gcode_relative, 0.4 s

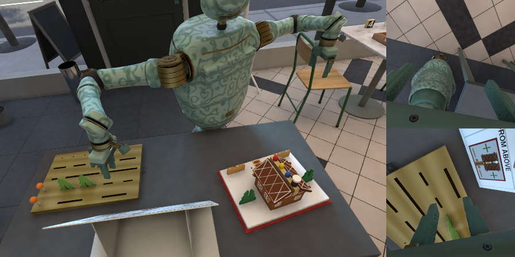R 162 -594 140, 1 -15 -99, 74 -67 11, 38. L 298 433 200, 0 0 -100, 88 -48 0, 110. Base. Camera 736 -600 763, -61 40 -69, 60 80 -7

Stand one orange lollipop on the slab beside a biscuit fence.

T1 G91 G1 X-61.9 Y-74.7 Z-0.6 A-2.8 B-3.1 C-14.8 S37.7
